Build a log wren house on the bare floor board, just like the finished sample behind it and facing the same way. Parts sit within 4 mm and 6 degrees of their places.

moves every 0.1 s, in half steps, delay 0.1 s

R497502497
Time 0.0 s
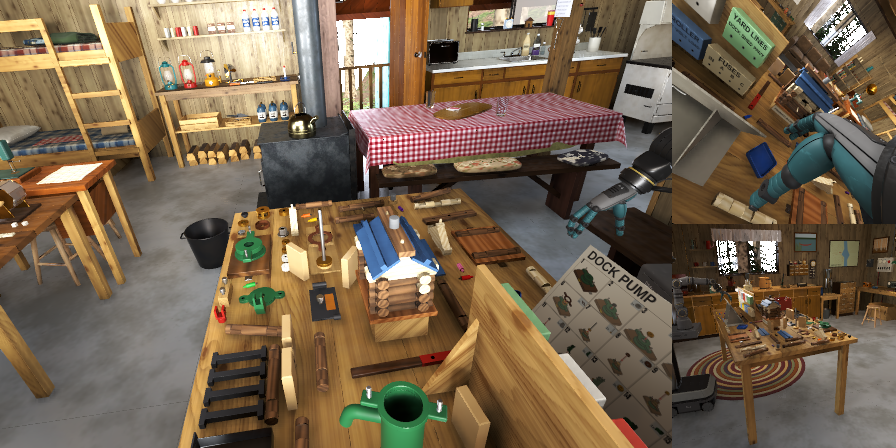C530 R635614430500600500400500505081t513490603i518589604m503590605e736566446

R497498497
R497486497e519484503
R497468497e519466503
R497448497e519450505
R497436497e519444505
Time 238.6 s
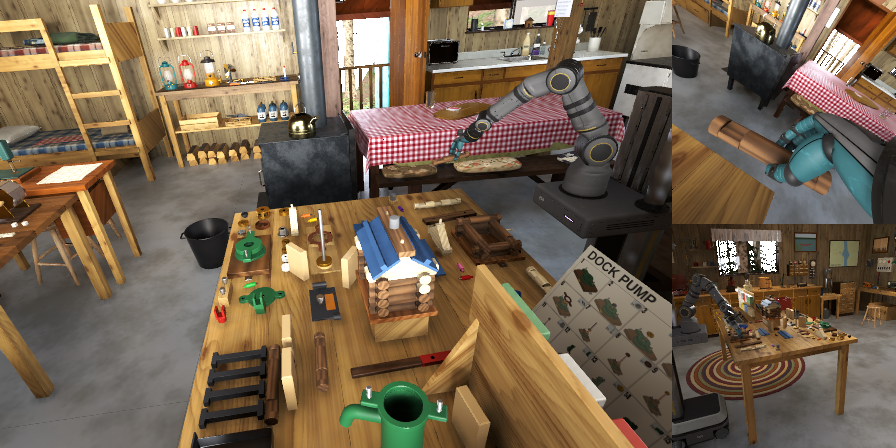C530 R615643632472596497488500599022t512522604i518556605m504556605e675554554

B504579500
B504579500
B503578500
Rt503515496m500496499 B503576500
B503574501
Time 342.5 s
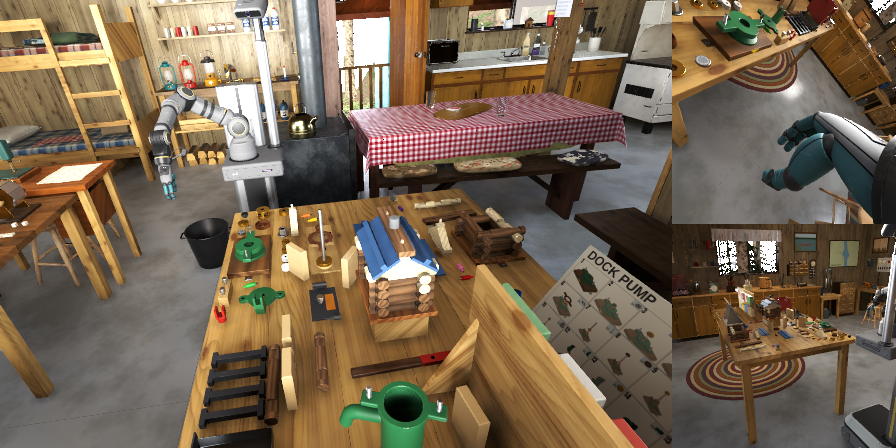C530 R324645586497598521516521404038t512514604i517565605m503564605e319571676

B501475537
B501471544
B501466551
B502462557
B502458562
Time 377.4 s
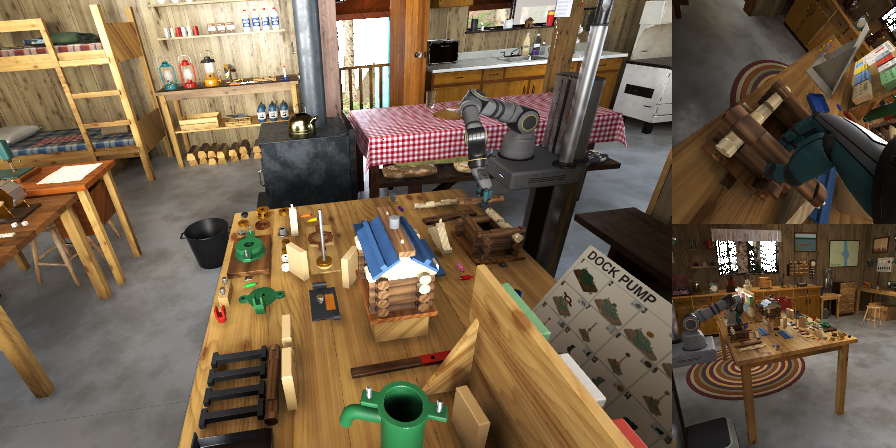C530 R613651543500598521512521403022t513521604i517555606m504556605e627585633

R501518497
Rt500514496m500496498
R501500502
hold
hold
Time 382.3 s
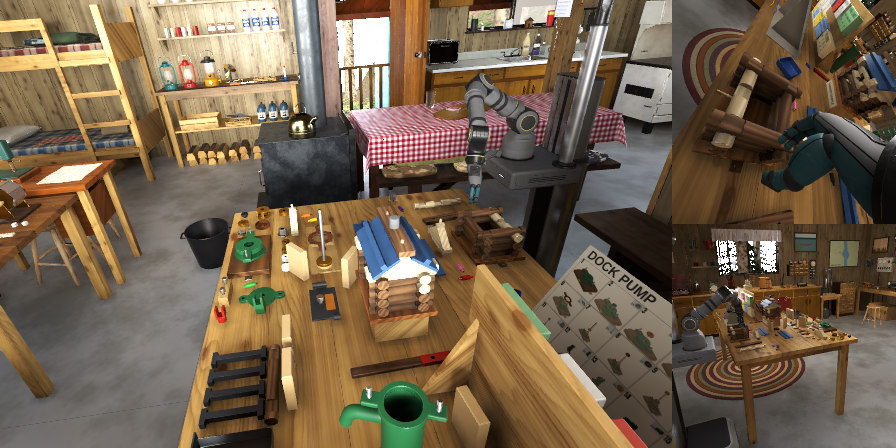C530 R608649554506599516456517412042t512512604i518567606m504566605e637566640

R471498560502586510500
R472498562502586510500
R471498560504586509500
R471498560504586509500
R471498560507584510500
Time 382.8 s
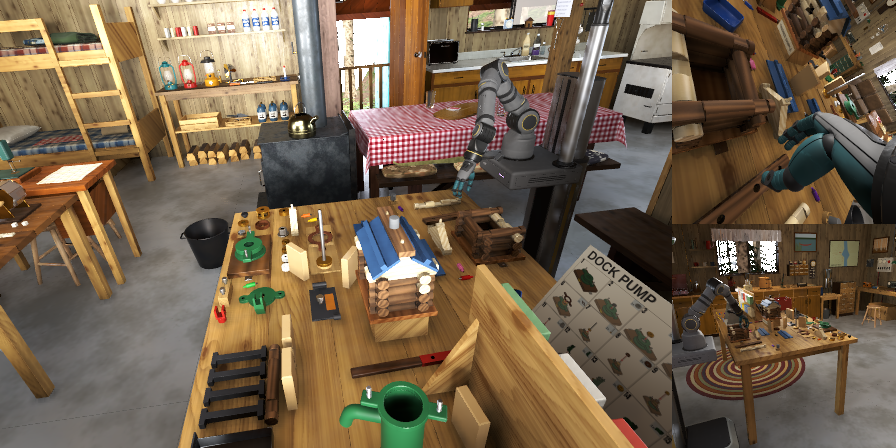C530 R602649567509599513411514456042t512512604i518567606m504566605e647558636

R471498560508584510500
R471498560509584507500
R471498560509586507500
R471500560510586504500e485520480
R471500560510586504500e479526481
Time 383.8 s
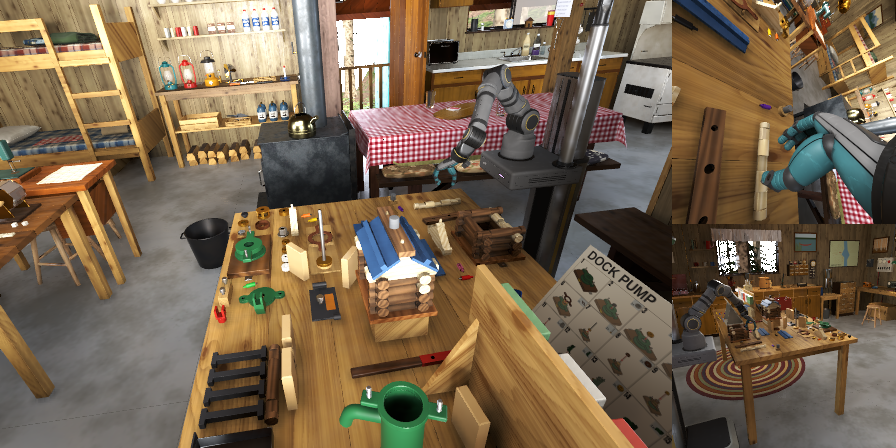C530 R592649589518598512421507560042t512512604i518567606m504566605e643565628

R472500562511584495500
R471502560511584495500
R473514559511580495500
R475532554509574496500
R480554545507558497500e458566498
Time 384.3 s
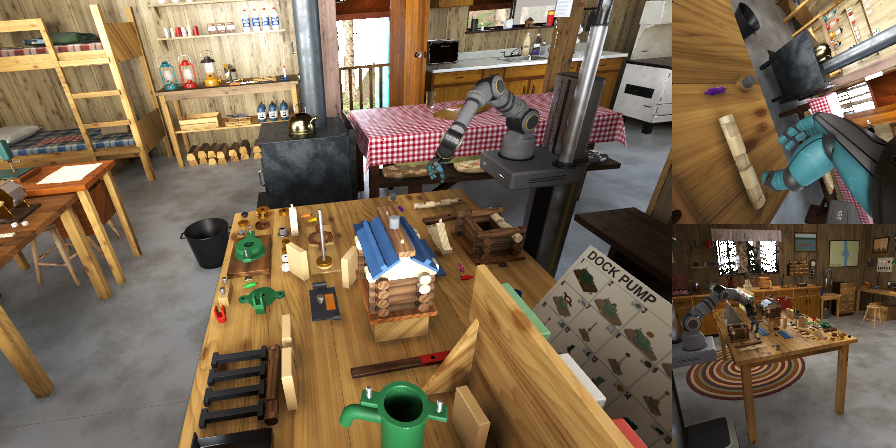C530 R586651601526596506471502596042t512512604i518567606m504566605e636574626

R486570530506538498500e464562498
R493574518504520498500e473552498
R497564508
R499548503
hold
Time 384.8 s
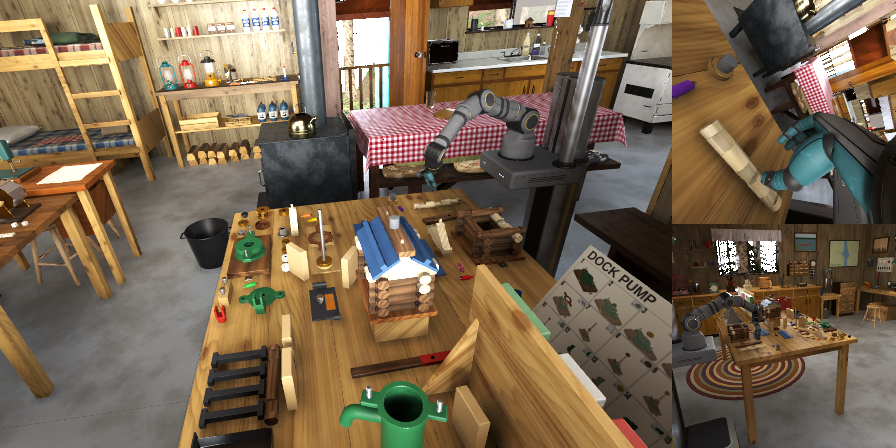C530 R585663605528596504488500599042t512512604i518567606m504566605e631585625

R501512502498500501500
hold
R501500502
hold
R500502500
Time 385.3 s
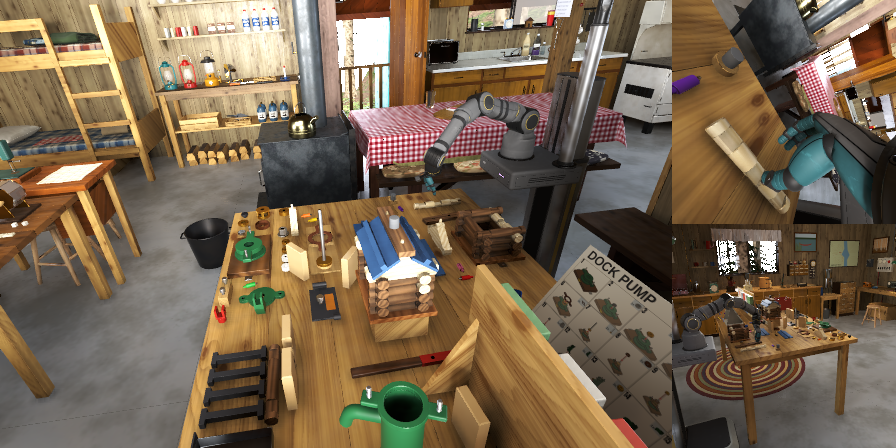C530 R585665605528596503488500599042t512512604i518567606m504566605e630585625

R496518500
R493540499500498500500
R491560499
R493570499
R496566500
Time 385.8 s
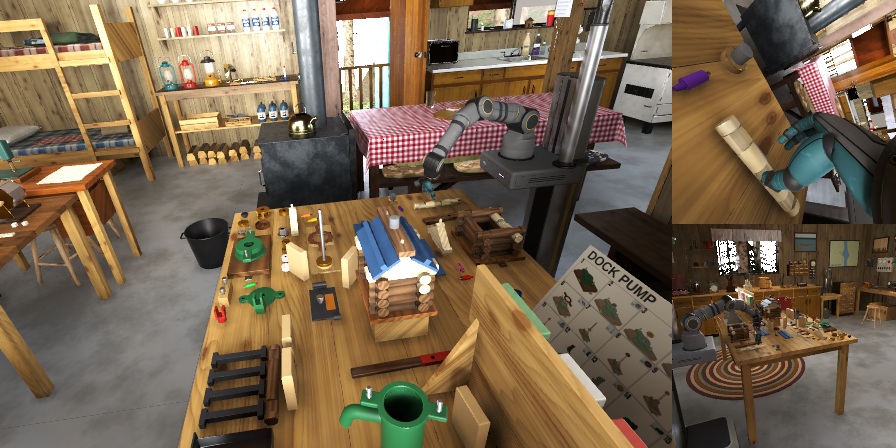C530 R584673604528596503487500599042t512512604i518567606m504566605e629591623

R498554501
R499534503
R499518503
hold
hold
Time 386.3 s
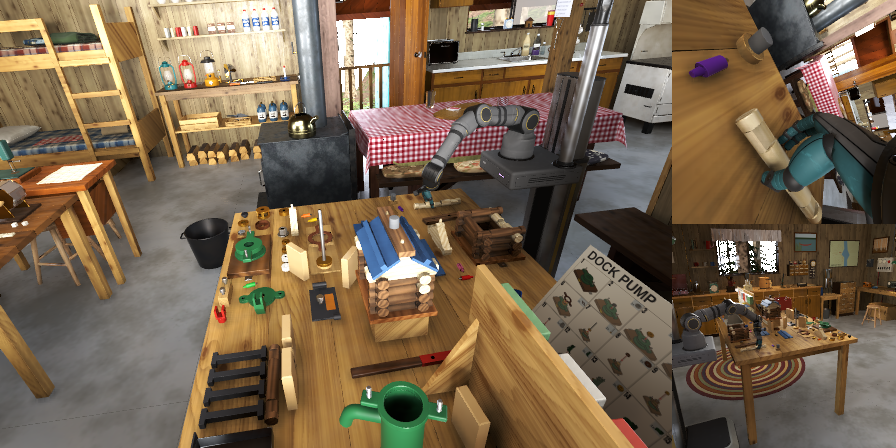C530 R583680604528596503487500599042t512512604i518567606m504566605e628596622

hold
Rt500503500i500497499m500498500
Rt500506500i500494499m500496500
hold
Rt500505500i500495500m500496500
Rt500504500i500496500m500496500
Rt500504500i500496500m500496500
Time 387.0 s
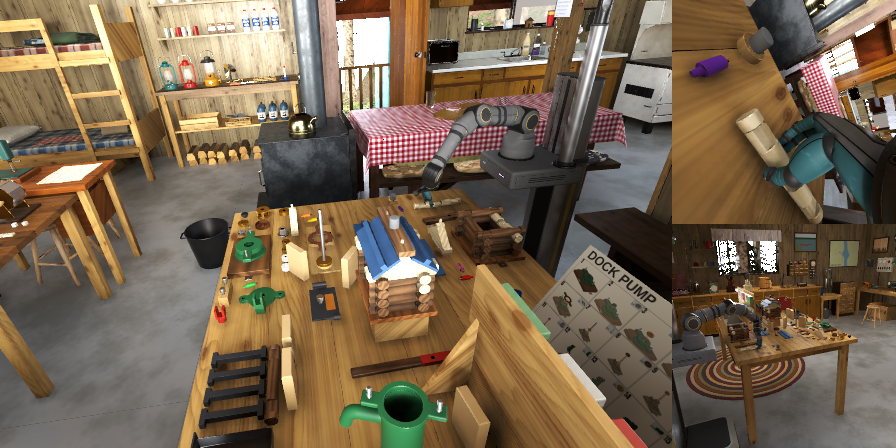C530 R583680604528596503487500599028t512519604i518559605m504561605e628596622

Rt500504500i500496500m500496500
Rt500504500i500496500m500496500
Rt500499500i500501500m500496500
Rt500501500i501500500m500501500
Rt501508498i500496499m500499500
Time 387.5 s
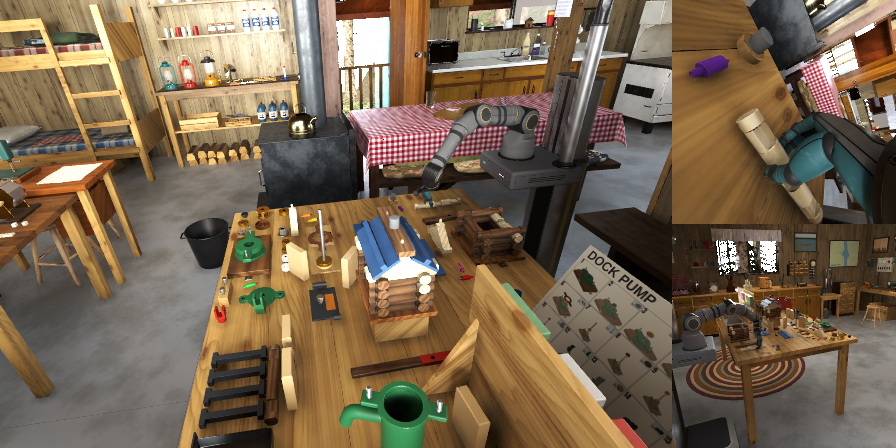C530 R583680604528596503487500599026t512519605i518558605m504557605e628596622

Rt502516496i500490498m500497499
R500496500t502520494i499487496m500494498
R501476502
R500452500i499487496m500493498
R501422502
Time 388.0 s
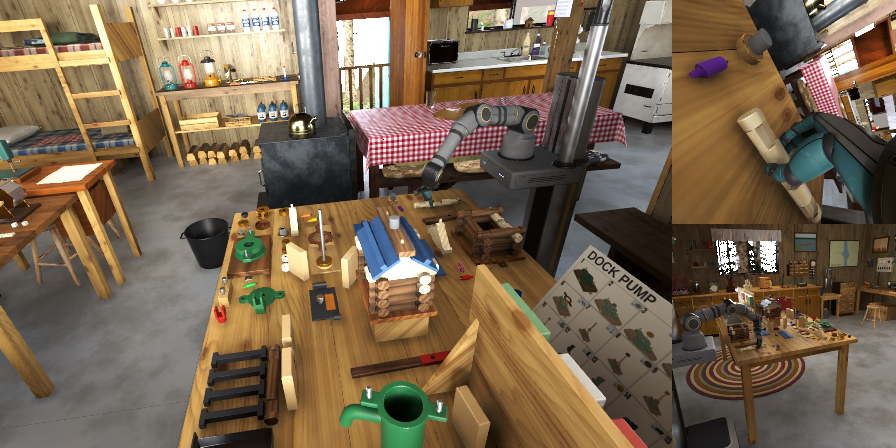C530 R583676604528596503487500599022t513522604i518556605m504557605e629594622

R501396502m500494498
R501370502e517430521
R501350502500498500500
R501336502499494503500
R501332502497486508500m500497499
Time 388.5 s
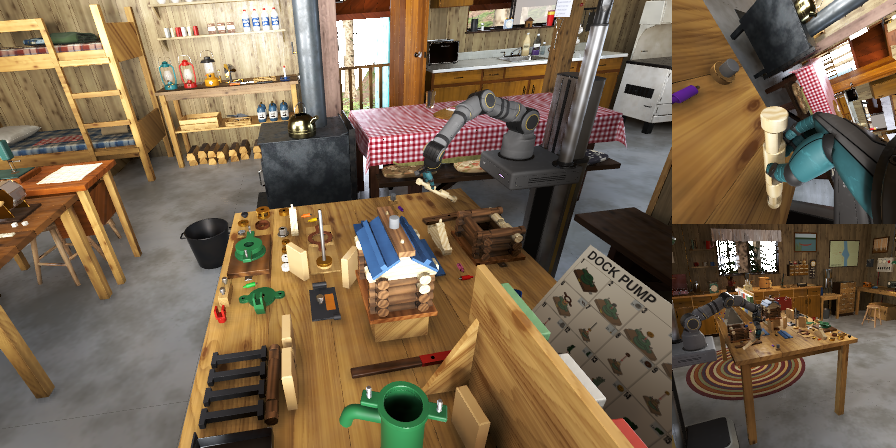C530 R583653604527596503486501599020t512523604i518556605m504555604e633580626

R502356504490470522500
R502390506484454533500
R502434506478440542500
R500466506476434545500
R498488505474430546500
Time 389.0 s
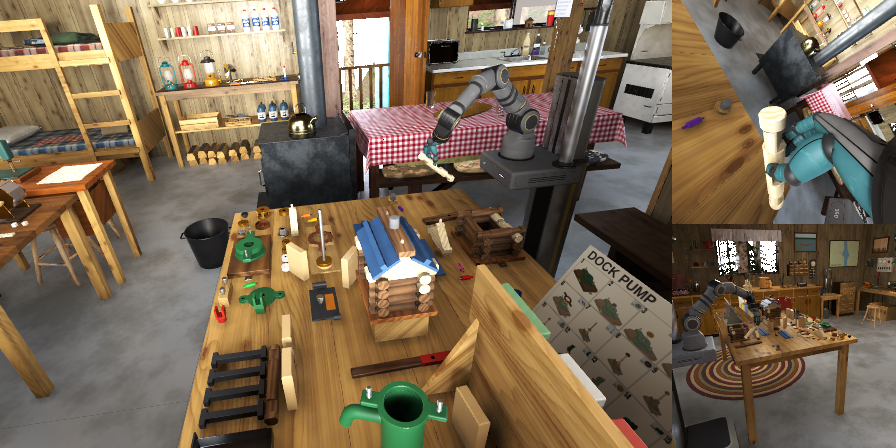C530 R582632604503600496452505588020t512523604i518556605m503555604e647558634

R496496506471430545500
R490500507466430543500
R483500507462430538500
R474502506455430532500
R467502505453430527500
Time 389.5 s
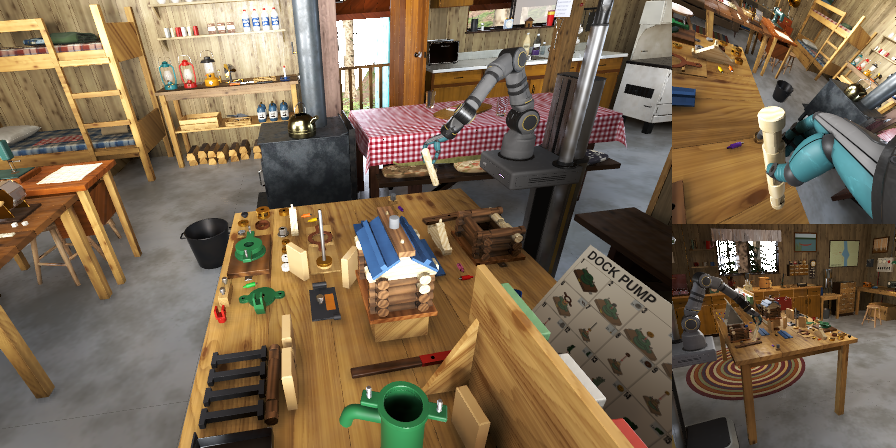C530 R579632605484595473419504559020t512523604i518556605m503555604e664547643

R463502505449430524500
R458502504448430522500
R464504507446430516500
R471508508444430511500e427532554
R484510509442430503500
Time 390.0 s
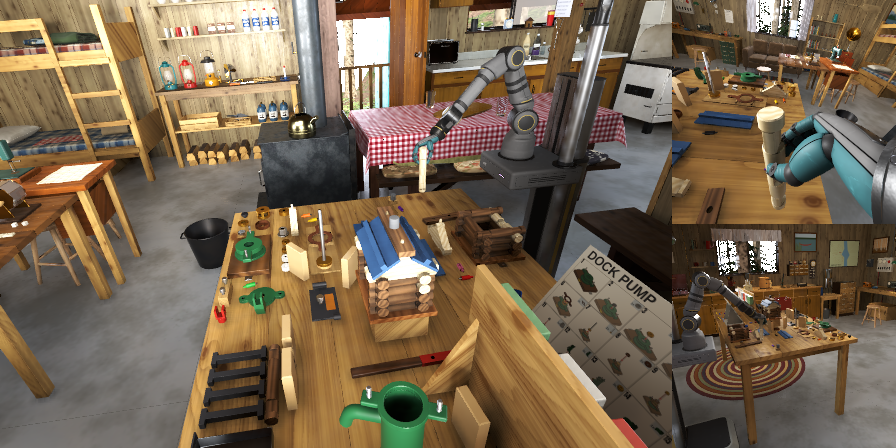C530 R572633604497575434400504509020t512523604i518556605m503555604e660549651

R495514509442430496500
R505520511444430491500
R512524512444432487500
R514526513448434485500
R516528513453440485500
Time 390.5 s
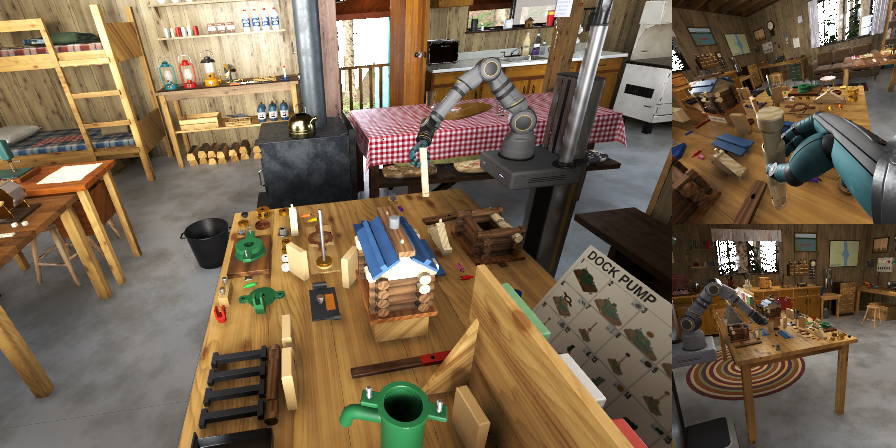C530 R575635604536546419408504462020t512523604i518556605m503555604e642562662

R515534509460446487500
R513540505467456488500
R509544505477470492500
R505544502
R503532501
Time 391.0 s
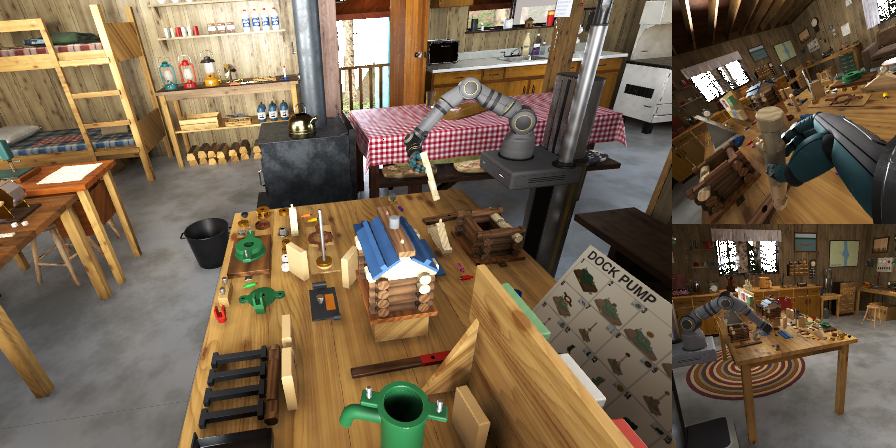C530 R578642606557529423420500440020t512523604i518556605m503555604e630579665

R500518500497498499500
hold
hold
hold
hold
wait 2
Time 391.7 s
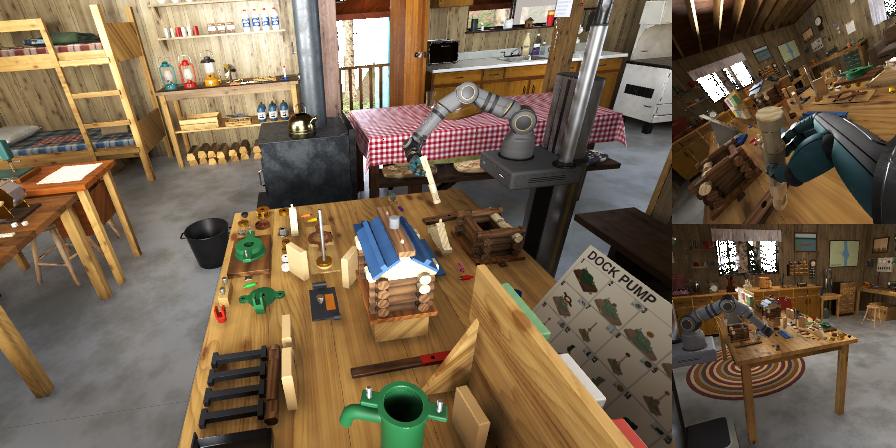C530 R578644605558527423420500440020t512523604i518556605m503555604e629582665

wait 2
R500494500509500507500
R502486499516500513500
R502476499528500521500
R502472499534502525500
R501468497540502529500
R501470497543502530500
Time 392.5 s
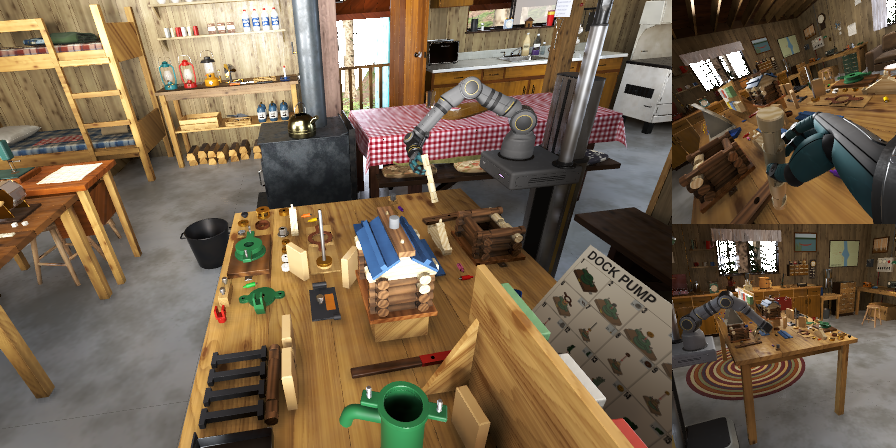C530 R578641605554544428420500440020t512523604i518556605m503555604e634572662

R501480497540500529500
R501494497537500526500
R500512500525500518500e518478490
R500522500
R501522502
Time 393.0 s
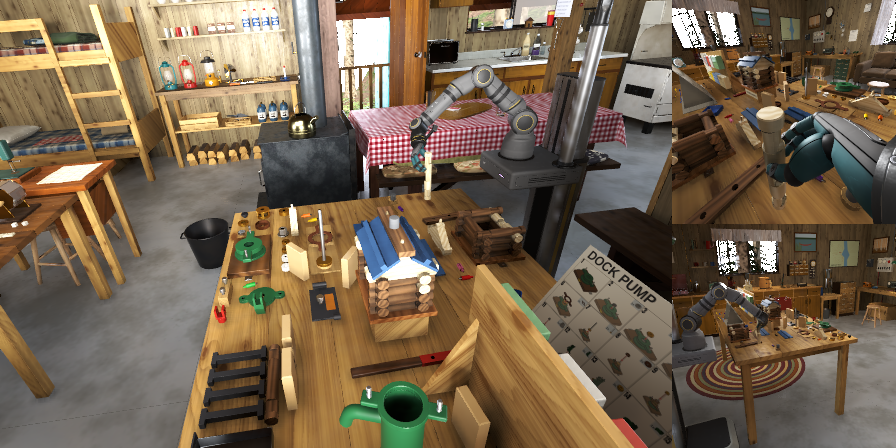C530 R578641605544569442419501441020t512523604i518556605m503555604e639564658

R501514502
hold
hold
hold
R498502501501502502500
R498506501
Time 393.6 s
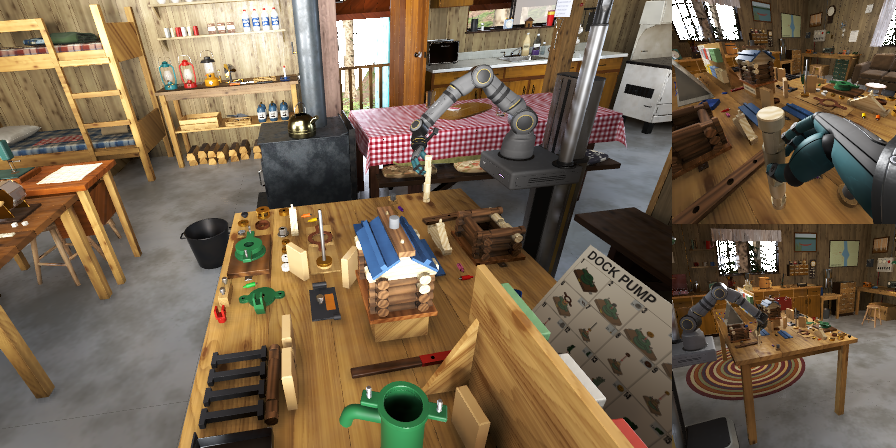C530 R578643605543570443419501441020t512523604i518556605m503555604e639564658

R498510501503502501500
R498512501
R498514501
R498514501
R498516501
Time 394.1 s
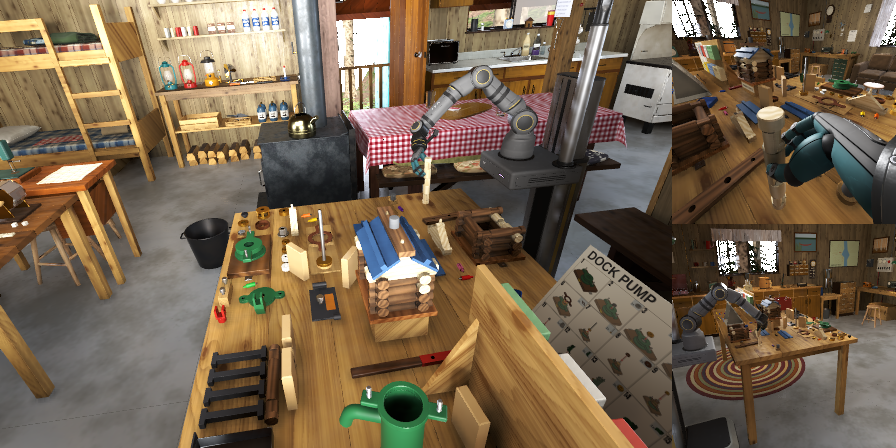C530 R578646605543570443419502441020t512523604i518556605m503555604e638565658

R500516500
R501516502
R501514502
R501512502
R500510500
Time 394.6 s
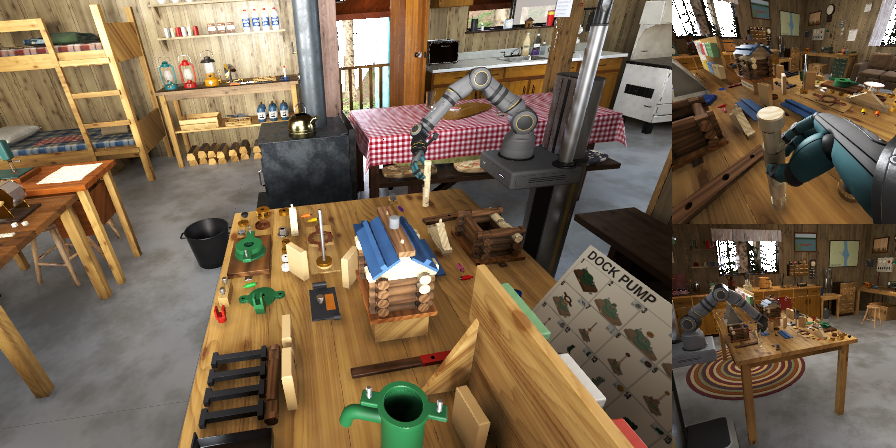C530 R578649605542570443419502442020t512523604i518556605m503555604e637567658

R500508500
R500506500i499486496m500498500
R498504501
R499504503
R499504503
